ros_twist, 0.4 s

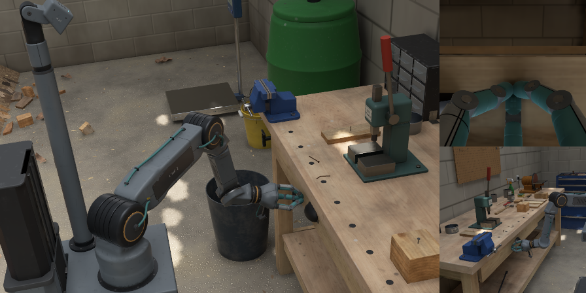R 656 355 750, 96 0 -28, 14 87 48, 0, tips 0 -8 147, 8 4 147, -4 3 147. Camera 163 -1235 1903, 13 86 -49, 98 -19 -8

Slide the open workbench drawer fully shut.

twist: {linear: {x: 0.063, y: 0.000, z: 0.001}, angular: {x: 0.00, y: 0.00, z: 0.00}}
gripper: {position: 0.000}
thumb: {thumb_x: 0.000, thumb_y: -0.002, thumb_z: 0.001}
index: {index_x: 0.000, index_y: 0.000, index_z: 0.000}
middle: {middle_x: 0.000, middle_y: 0.000, middle_z: 0.000}
